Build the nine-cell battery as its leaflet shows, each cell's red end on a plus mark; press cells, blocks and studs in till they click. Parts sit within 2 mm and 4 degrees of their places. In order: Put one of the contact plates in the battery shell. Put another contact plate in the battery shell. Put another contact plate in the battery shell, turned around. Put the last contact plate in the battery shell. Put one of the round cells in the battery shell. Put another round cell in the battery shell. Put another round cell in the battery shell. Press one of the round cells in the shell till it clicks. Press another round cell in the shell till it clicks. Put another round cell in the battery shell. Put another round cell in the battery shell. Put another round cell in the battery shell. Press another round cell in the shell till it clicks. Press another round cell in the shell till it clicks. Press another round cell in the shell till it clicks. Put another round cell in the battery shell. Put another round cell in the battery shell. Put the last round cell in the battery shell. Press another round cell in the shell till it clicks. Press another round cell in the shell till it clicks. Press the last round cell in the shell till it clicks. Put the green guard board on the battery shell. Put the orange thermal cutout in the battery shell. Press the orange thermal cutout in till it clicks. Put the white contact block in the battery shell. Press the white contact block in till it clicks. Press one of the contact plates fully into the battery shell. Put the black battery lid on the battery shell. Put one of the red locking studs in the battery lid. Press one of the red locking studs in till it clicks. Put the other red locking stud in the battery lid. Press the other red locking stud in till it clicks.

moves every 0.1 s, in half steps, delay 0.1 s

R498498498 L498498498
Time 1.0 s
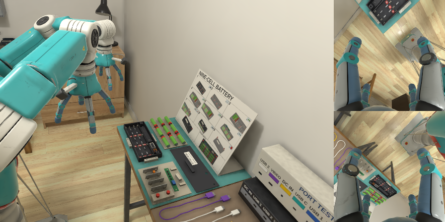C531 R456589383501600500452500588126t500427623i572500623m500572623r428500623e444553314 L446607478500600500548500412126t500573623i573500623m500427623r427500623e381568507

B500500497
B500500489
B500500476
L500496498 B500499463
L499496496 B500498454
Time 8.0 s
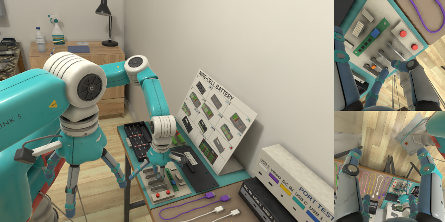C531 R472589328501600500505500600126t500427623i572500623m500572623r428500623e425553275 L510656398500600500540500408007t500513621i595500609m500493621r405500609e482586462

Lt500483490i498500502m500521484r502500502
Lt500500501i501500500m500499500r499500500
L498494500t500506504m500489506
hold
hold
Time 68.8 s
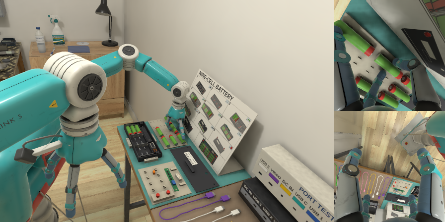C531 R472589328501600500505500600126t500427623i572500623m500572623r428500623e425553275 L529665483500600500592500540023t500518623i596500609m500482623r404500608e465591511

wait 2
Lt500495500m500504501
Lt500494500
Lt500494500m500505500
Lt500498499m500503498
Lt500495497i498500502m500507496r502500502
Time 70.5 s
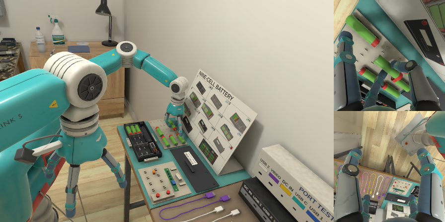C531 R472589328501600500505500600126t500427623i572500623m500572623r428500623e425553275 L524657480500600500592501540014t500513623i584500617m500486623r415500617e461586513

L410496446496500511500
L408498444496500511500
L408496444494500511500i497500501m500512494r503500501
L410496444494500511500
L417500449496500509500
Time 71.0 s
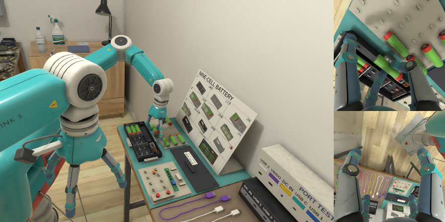C531 R472589328501600500505500600126t500427623i572500623m500572623r428500623e425553275 L499657465490599496591511540014t500513623i579500620m500486623r421500620e456583516

L427504455495500507500i497500501r503500501
L443508465
L460508476
L479504488
L493500497
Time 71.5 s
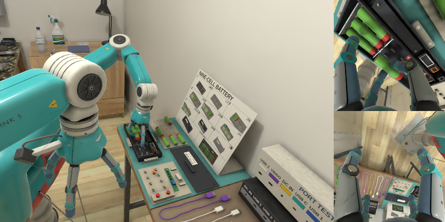C531 R472589328501600500505500600126t500427623i572500623m500572623r428500623e425553275 L484659455486599494590515540014t500513623i576500621m500486623r424500621e455582516

hold
hold
L502506498
L503516497
L503518497e510502492
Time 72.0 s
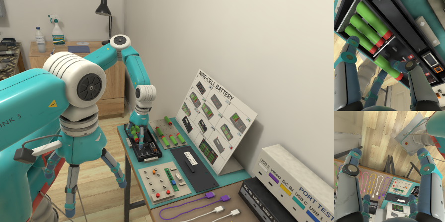C531 R472589328501600500505500600126t500427623i572500623m500572623r428500623e425553275 L484661454486599493590516540014t500513623i576500621m500486623r424500621e456583516

L500512500
L498506500
L498504502
L499500504
L497498505
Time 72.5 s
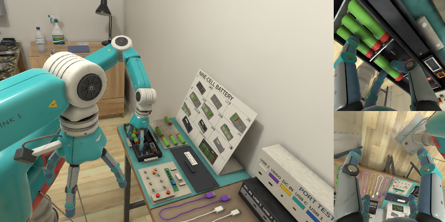C531 R472589328501600500505500600126t500427623i572500623m500572623r428500623e425553275 L485664454486599493590515540014t500513623i576500621m500486623r424500621e457583515

L495498505
hold
hold
L498498500t500495498m500509496
L500498498t500498499m500503499
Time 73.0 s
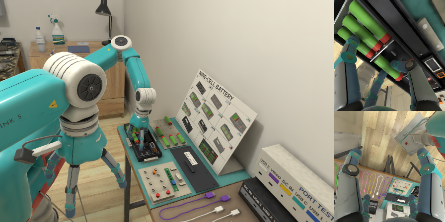C531 R472589328501600500505500600126t500427623i572500623m500572623r428500623e425553275 L484664455486599493590515540014t500513623i576500621m500486623r424500621e457584516

L500496498t500501500m500499500
L500494498t500502500m500498500
L498486498t500503500m500497500
L500478502m500497500
L511470514i506500497m500498500r494500497
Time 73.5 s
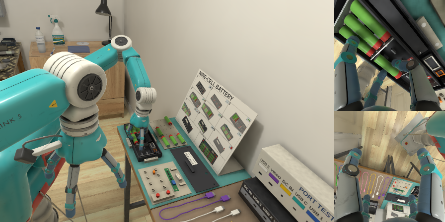C531 R472589328501600500505500600126t500427623i572500623m500572623r428500623e425553275 L485662455486599494590515540020t500516623i576500621m500483623r424500621e456583516

L523466530t500501500i513500493r487500493
L540476551502500498500t500501500i514500492r486500492
L551488567505500493500i513500491r487500491
L557496573504500491500t500501500i509500493r491500493
L559498575504500491500
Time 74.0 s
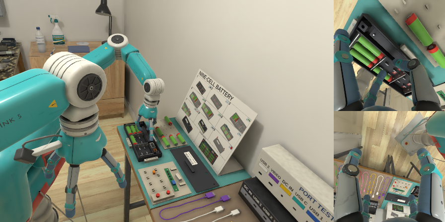C531 R472589328501600500505500600126t500427623i572500623m500572623r428500623e425553275 L496657469490599495591511540022t500518623i593500611m500482623r407500611e451583520

L560498577504500491500e492504508
L559498575504500491500
L559496575504500491500i501500499r499500499
L557498573504500491500i501500499
L554500568505500493500
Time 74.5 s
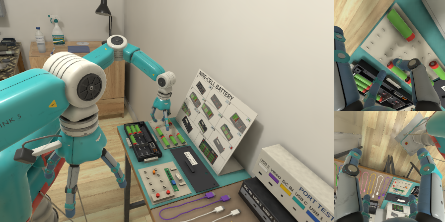C531 R472589328501600500505500600126t500427623i572500623m500572623r428500623e425553275 L513657490498600498592503540023t500518623i596500609m500482623r404500609e451586521

L545500558503500495500
L534502542
L522504528
L510502516
hold
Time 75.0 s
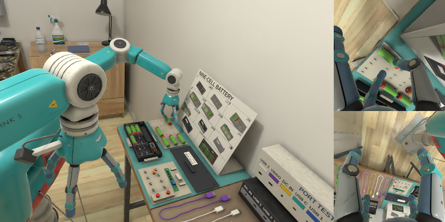C531 R472589328501600500505500600126t500427623i572500623m500572623r428500623e425553275 L521658500499600500592501540023t500518623i596500608m500482623r404500609e454588520

L498498500
hold
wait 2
L500518500
L498538500
L498536500
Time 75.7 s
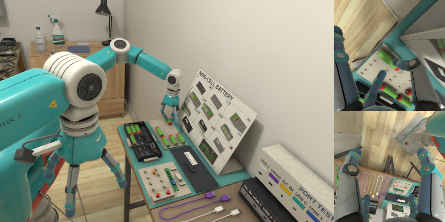C531 R472589328501600500505500600126t500427623i572500623m500572623r428500623e425553275 L521660500500600500592500540023t500518623i596500608m500482623r404500609e454589520

L498520500
L498506500
hold
hold
hold
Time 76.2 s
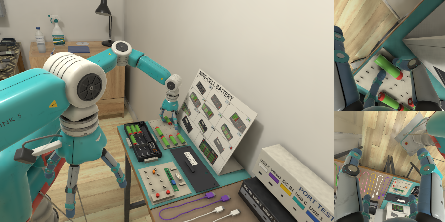C531 R472589328501600500505500600126t500427623i572500623m500572623r428500623e425553275 L521666500500600500592500540023t500518623i596500608m500482623r404500609e455591520

Lt500495500m500505500
hold
Lt500495500m500505500
Lt500498499m500503499
Lt500495497i498500502m500508496r502500502
Lt500492495i495500504m500512493r505500504
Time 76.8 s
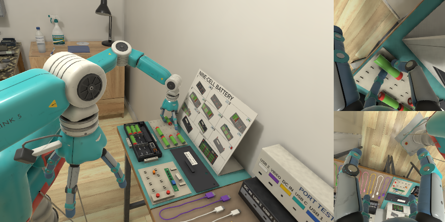C531 R472589328501600500505500600126t500427623i572500623m500572623r428500623e425553275 L521666500500600500592500540015t500514623i596500609m500486623r404500609e455591520

Li495500504r505500504
L498496498t500492496i495500504r505500504
L498488498i495500504r505500504
L500478500i495500504r506500504
L494468493i494500504r506500504e493480497
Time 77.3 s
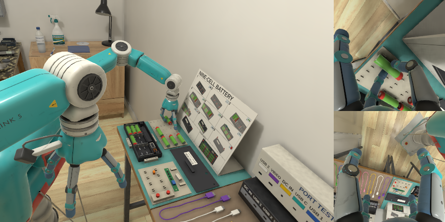C531 R472589328501600500505500600126t500427623i572500623m500572623r428500623e425553275 L521664500500600500592500540014t500513623i588500615m500486623r412500615e454590520

L483456479i494500504r506500504e486474501
L468460456502500498500i494500503r506500503
L450476431503500495500i494500503r506500503
L439492417503500495500i494500503r506500503
L436496414501500494500i495500503r505500502
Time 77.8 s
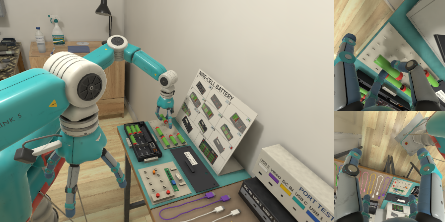C531 R472589328501600500505500600126t500427623i572500623m500572623r428500623e425552275 L511657486503600502591497540014t500513623i579500620m500486623r421500620e450585521

L436496414501500494500
L436496414501500496500
L441498417501500496500e516480478
L444502422501500496500e521482475
L454506438
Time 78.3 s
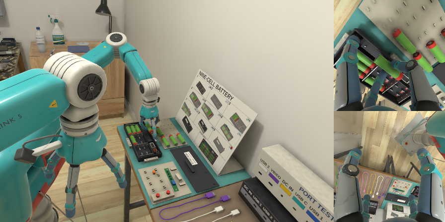C531 R472589328501600500505500600126t500427623i572500623m500572623r428500623e425553275 L495657464508600504591491540014t500513623i576500622m500486623r425500621e452581518

L466508456500500500500
L480506476
L492502490
hold
hold
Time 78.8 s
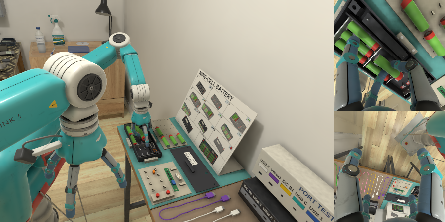C531 R472589328501600500505500600126t500427623i572500623m500572623r428500623e425553275 L491659457508600504591491540014t500513623i576500622m500486623r425500621e455580515

hold
L498508500
L498516498
L498518498
L500512500
L498508500
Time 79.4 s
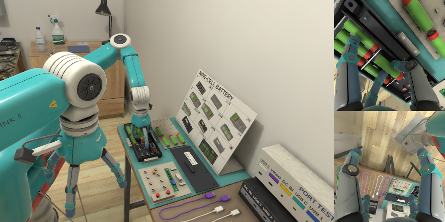C531 R472589328501600500505500600126t500427623i572500623m500572623r428500623e425553275 L491663457508600504591491540014t500513623i576500622m500486623r425500621e456582515

L498504502
L497500505
L497498507
L497498505
hold
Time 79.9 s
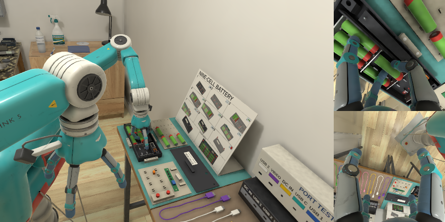C531 R472589328501600500505500600126t500427623i572500623m500572623r428500623e425553275 L491664458508600504591491540014t500513623i576500622m500486622r425500621e456582515

hold
L498500500t500494498m500509496
Lt500498499m500503499
L500498500t500501500m500499500
L500494500t500502500m500498500
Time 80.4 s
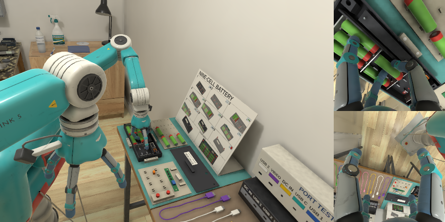C531 R472589328501600500505500600126t500427623i572500623m500572623r428500623e425553275 L491664458508600504591491540016t500514623i576500622m500485623r425500621e457582515

L500486500t500503500m500498500
L500478502
L510470510i506500497m500498500r494500497
L527466523498500502500t500501500i512500493r490500495
L548474543497500507500t500501500i512500493r485500492
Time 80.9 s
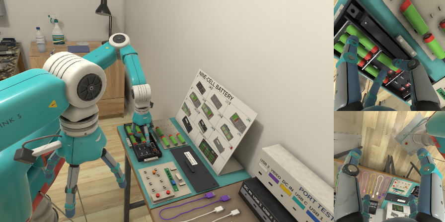C531 R472589328501600500505500600126t500427623i572500623m500572623r428500623e425553275 L492659459508600504591491540021t500517623i579500621m500483623r422500620e455581516

L563490556496500509500i511500493m500499500
L563498556496500509500i509500493r490500493
L556500549497500507500i507500495r494500495e507506496
L541502536
L528504525500500500500i503500497r498500498
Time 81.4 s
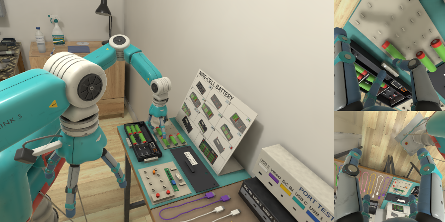C531 R472589328501600500505500600126t500427623i572500623m500572623r428500623e425553275 L508657473500600500591500540023t500518623i593500611m500482623r406500610e454583517

L513502513500500500500i503500498r498500498
hold
Lr497500497
hold
L500502500
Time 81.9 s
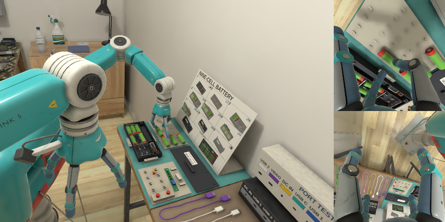C531 R472589328501600500505500600126t500427623i572500623m500572623r428500623e425553275 L510658475500600500592500540023t500518623i595500610m500482623r406500610e455584517

L500520500i502500498r497500497
L500536500
L500532502
L500520500
hold
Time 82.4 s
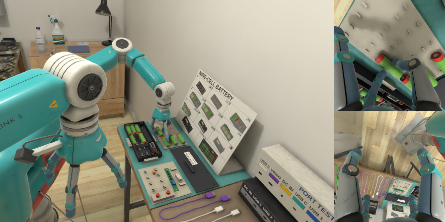C531 R472589328501600500505500600126t500427623i572500623m500572623r428500623e425553275 L511665475500600500592500540023t500518623i595500610m500482623r406500610e457586517

L498500500
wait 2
Lt500496500i501500499m500504500r498500498
Lt500495500
Lt500495500m500505500
Lt500499500m500501500
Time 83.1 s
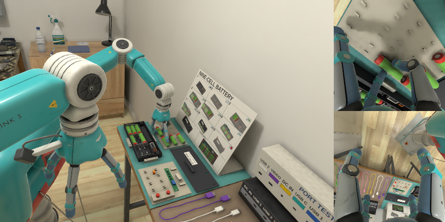C531 R472589328501600500505500600126t500427623i572500623m500572623r428500623e425553275 L511665475500600500592500540017t500514623i594500610m500485623r406500610e457587517

Lt500497498i501500499m500506497r499500499
Lt500493496i498500501m500511494r501500501
Li495500504m500511494r504500504
L498496500t500493497i495500504m500511495r506500505
L498492500t500493496i496500503m500510495r507500505
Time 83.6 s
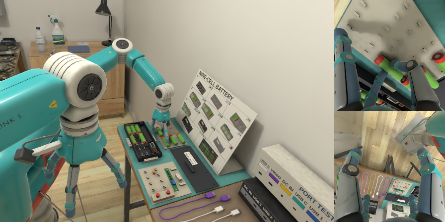C531 R472589328501600500505500600126t500427623i572500623m500572623r428500623e425553275 L511665475500600500592500540013t500513623i589500615m500487622r407500611e457587517

L498484500
L498476498500504500500i498500501r506500504
L492466493500520500500r506500504
L485462489500540500500
L481470486500560500500t500493497i502500499r505500503
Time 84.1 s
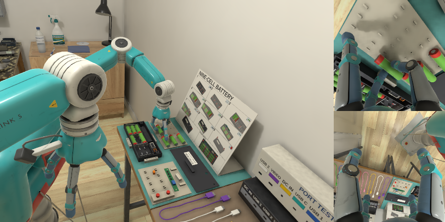C531 R472589328501600500505500600126t500427623i572500623m500572623r428500623e425553275 L510661474500600500594500534013t500513622i583500619m500487622r415500617e456585517

L478482484500576500500e494492501
L478492482500584500500
L478494482500584500500
L481496486500584500500r502500501
L483496487500584500500
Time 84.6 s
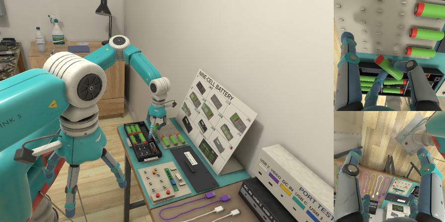C531 R472589328501600500505500600126t500427623i572500623m500572623r428500623e425553275 L504657470500600500591500459013t500513623i585500618m500487622r419500620e454585518

L481498486500584500500
L481498486498584500500e498498500
L481498486498584502500
L481496486500584500500
L481498486500586500500
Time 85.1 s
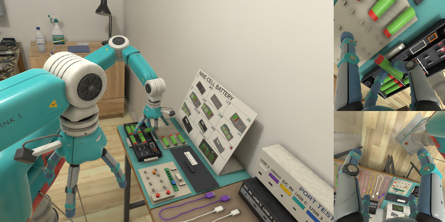C531 R472589328501600500505500600126t500427623i572500623m500572623r428500623e425553275 L500657466500600500542500409013t500513623i585500618m500487622r421500621e454585519

L483496487500586500500
L482496485500584500500
L481498486500584500500e502498498
L478500484500584500500e502496498
L478500484498584500500e500500500
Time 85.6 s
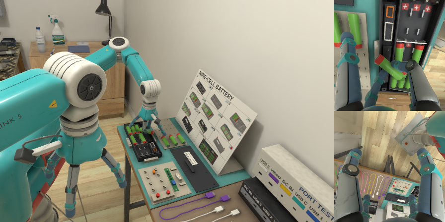C531 R472589328501600500505500600126t500427623i572500623m500572623r428500623e425553275 L495657462500600500457501410013t500513623i585500618m500487622r421500621e454585519

L476502483498586500500
L475502481500580500500
L475504481500558500500
L475508481500534500500
L483506487500516500500
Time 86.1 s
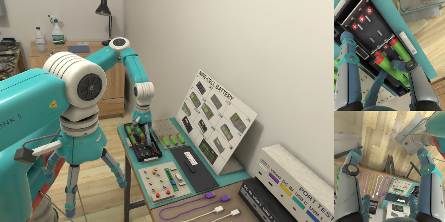C531 R472589328501600500505500600126t500427623i572500623m500572623r428500623e425553275 L489659457500600500410500456013t500513623i585500618m500487622r421500621e455587518

L493500495
hold
hold
L498504500500500500500
L498510500
L500512500
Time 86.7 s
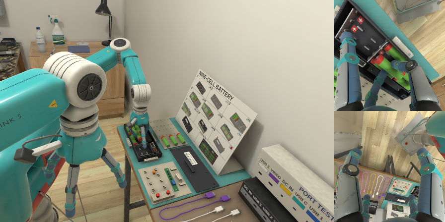C531 R472589328501600500505500600126t500427623i572500623m500572623r428500623e425553275 L487660456500600500408500460013t500513623i585500618m500487622r421500621e456588518

L500508500
L498506500
L498504500
hold
hold
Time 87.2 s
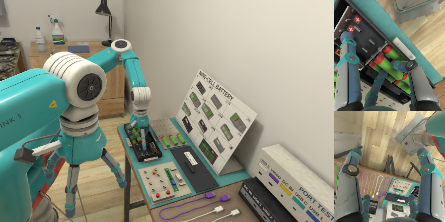C531 R472589328501600500505500600126t500427623i572500623m500572623r428500623e425553275 L487663456500600500408500460013t500513623i585500618m500487622r421500621e456588518

L498498500t500496498m500504498
Lt500499500m500500501
L498496500t500501500m500498500
L500494500t500503500m500497500
L500486500
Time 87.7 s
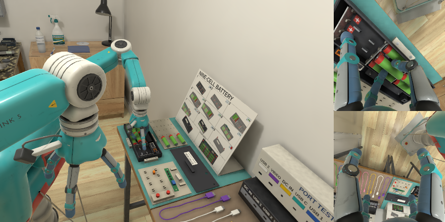C531 R472589328501600500505500600126t500427623i572500623m500572623r428500623e425553275 L487662456500600500408500460016t500515623i585500618m500485622r421500621e456588518

L496480499i504500497r494500497
L482480494t500502500i507500494m500498501r490500493
L471484488r488500492
L479490490r492500494
Lm500499500r493500494
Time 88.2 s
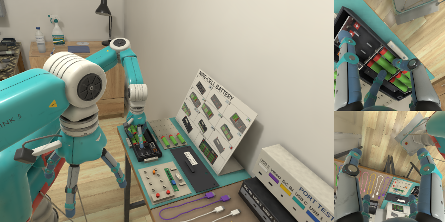C531 R472589328501600500505500600126t500427623i572500623m500572623r428500623e425553275 L483659454500600500408500460022t500518623i588500616m500483623r410500614e455587518

L498498500i510500492r497500497
Lr497500497
Lt500496500i507500494m500504500r495500495
L496502499t500495500r494500495e501494496
L493504497t500495500m500505500
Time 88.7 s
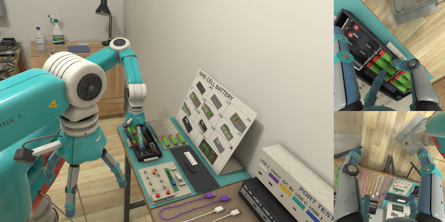C531 R472589328501600500505500600126t500427623i572500623m500572623r428500623e425553275 L483659454500600500409500460017t500515623i595500610m500485623r408500612e455586518

L495504497t500495500m500505500
L498506498t500495500m500505500
L498506500t500495500m500505500
L498508500t500495500m500505500
L498520498t500495500m500505500
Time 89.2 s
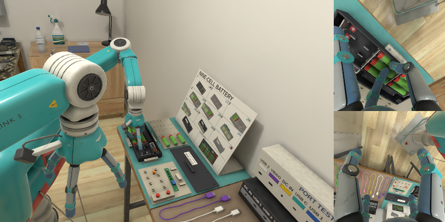C531 R472589328501600500505500600126t500427623i572500623m500572623r428500623e425553275 L482662454500600500408500460003t500507623i595500610m500491623r404500609e456587518

L498530498t500495500m500506500
L498522500t500496498m500506497
L500518502t500495496i500500499m500510494r501500501
L500504502i499500500r502500502
L503486503
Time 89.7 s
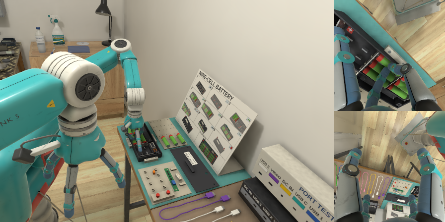C531 R472589328501600500505500600126t500427623i572500623m500572623r428500623e425553275 L482663454500600500408500460000t500506623i593500612m500492624r404500609e457588518

L517478513t500494497i501500499r502500502
L532480524m500508496
L539490530t500494497i502500498m500509495
L539500528m500511494r501500501
L524506515t500493496i502500498m500512493
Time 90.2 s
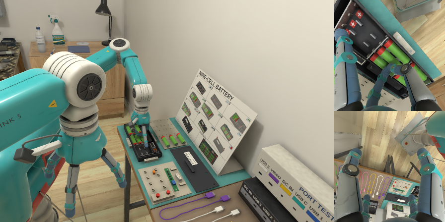C531 R472589328501600500505500600126t500427623i572500623m500572623r428500623e425553275 L490661459500600500408500460000t500504622i590500614m500495622r406500611e454588519

L507512503t500492495i502500498m500513492r502500501
L501508494t500491495m500514491
L504504489t500497499i499500501m500505497r505500504
L507506484t500495497i501500499m500509495r505500504
L505508485t500494496i503500498m500510494r504500503
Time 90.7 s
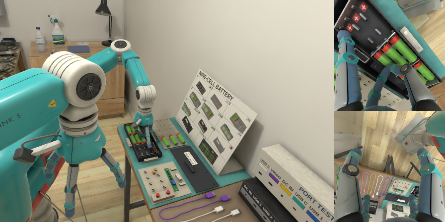C531 R472589328501600500505500600126t500427623i572500623m500572623r428500623e425553275 L492663458500600500408500460000t500504622i587500616m500495622r411500614e457589518

L502512491t500493496i504500497m500511493r499500499
L497520497t500496498m500507496r498500498e509506494
L498522498i503500497e505504497
L498520498i502500498
L500504498i502500498r499500499
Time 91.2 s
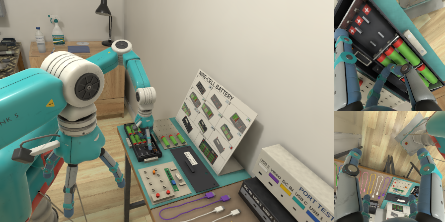C531 R471589328501600500505500600126t500427623i572500623m500572623r428500623e425553275 L493663457501600500409501460000t500504622i590500614m500494622r411500614e458589517

L495488497r499500499
L478486495
L461492492t500495497m500509495
L468512495t500494497m500510495
L487528497t500493496m500511494r500500501
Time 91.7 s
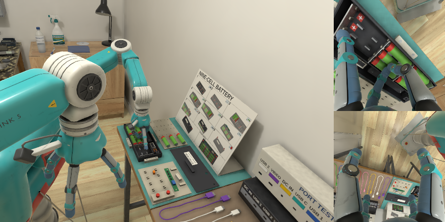C531 R471588328501600500505500600126t500427623i572500623m500572623r428500623e425553275 L487663456501600500408501460000t500504622i589500615m500495622r410500613e456588518

L498522498t500492496i503500497m500512493r501500501
L498520500t500492495m500513492
L498504500t500491494i503500498m500515491
L498488500t500490494m500516490r502500501
L498486500m500517489
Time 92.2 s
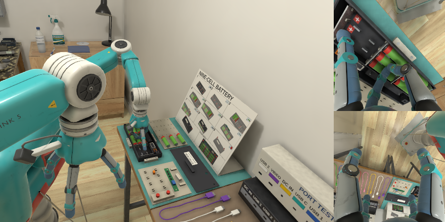C531 R472589328500600500505500600126t500427623i572500623m500572623r428500623e425553275 L487663456500600500409500460000t500503622i590500614m500495622r412500614e456588518

Lt500489493i501500499m500518488r502500501
L498494500t500488492m500519487r501500501
L500496500t500487491m500520486r501500501
L500494500
L508482500t500493495i504500497m500513491r498500499
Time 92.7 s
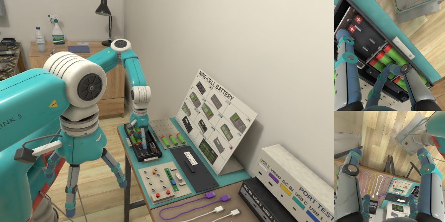C531 R472589328501600500505500600126t500427623i572500623m500572623r428500623e425553275 L487661456500600500408500460000t500503622i588500615m500495622r414500616e456588518

L521470502t500506499i506500495m500498498r494500495
L548474502t500514501i506500495m500488501r491500493e511486485
L570486503t500514502i506500495m500486502
L583494504t500509502i503500497
L583498506i503500497
